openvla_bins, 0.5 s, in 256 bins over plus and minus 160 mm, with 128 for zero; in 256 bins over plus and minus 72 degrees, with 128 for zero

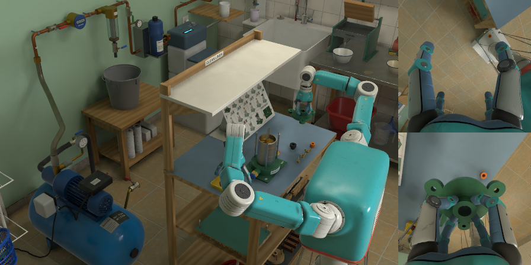R 535 -110 2453, -1 83 55, 62 44 -65, 35, tips 0 -24 122, 23 0 122, 0 24 123, -24 0 122. L 134 180 1867, 0 84 55, 47 -48 74, 126, tips 0 73 123, 73 0 123, 0 -73 123, -73 0 123. Base. Camera 1486, 0 -84 -55

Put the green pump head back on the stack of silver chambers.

68 118 56 128 128 128 40 128 128 128 128 128 128 128 128 128 128 128 128 128 128 128 128 128 128 255 128 128 128 128 128 128 128 128 128 128 128 128 128 128 128
